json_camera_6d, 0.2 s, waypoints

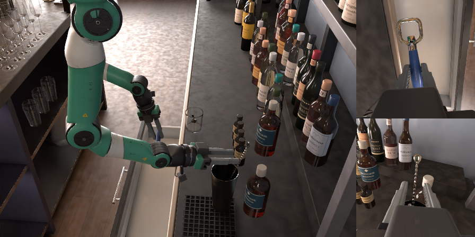R 171 120 1114, 93 6 35, 26 58 -77, 30. L -82 70 1431, 26 79 56, -96 16 22, 20. Base. Camera 1880, 0 -80 -60
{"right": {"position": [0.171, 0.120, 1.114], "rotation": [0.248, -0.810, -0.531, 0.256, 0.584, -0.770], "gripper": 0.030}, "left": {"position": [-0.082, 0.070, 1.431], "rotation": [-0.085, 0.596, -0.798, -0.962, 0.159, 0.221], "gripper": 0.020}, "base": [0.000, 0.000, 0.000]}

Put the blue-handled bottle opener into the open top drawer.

{"right": {"position": [0.086, 0.107, 1.076], "rotation": [0.247, -0.810, -0.532, 0.256, 0.584, -0.770], "gripper": 0.030}, "left": {"position": [-0.081, 0.071, 1.429], "rotation": [-0.085, 0.592, -0.801, -0.962, 0.159, 0.220], "gripper": 0.000}, "base": [0.000, 0.000, 0.000]}
